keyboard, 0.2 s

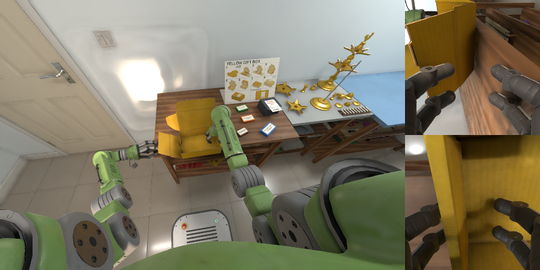R 79 711 468, -3 99 11, -99 -1 -15, 48, tips 18 -32 147, 18 32 147, -18 32 146, -18 -32 147. L -275 697 391, 88 26 39, -27 96 -4, 40, tips 19 28 146, 18 -28 147, -18 -29 147, -18 28 147. Base. Head -8 55. Camera 1522, 0 82 57, 100 0 0

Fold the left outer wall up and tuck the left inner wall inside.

R> a3 f13 w8 k2 q1 l1 x1 L> d8 r5 w3 q1 j2
